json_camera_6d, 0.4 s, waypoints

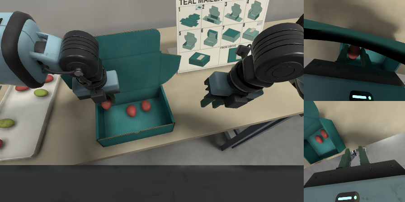R 170 7 422, -18 40 90, 98 8 15, 26. L -150 -1 477, -4 44 90, 97 -19 13, 36. Base. Camera 1297, 0 -54 -84
{"right": {"position": [0.170, 0.007, 0.422], "rotation": [0.014, -0.913, 0.408, 0.984, 0.084, 0.154], "gripper": 0.026}, "left": {"position": [-0.150, -0.001, 0.477], "rotation": [-0.230, -0.880, 0.416, 0.973, -0.192, 0.131], "gripper": 0.036}, "base": [0.000, 0.000, 0.000]}

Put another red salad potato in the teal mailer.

{"right": {"position": [0.170, 0.006, 0.421], "rotation": [0.014, -0.914, 0.406, 0.984, 0.085, 0.156], "gripper": 0.026}, "left": {"position": [-0.140, -0.004, 0.478], "rotation": [-0.221, -0.885, 0.410, 0.975, -0.186, 0.125], "gripper": 0.025}, "base": [0.000, 0.000, 0.000]}
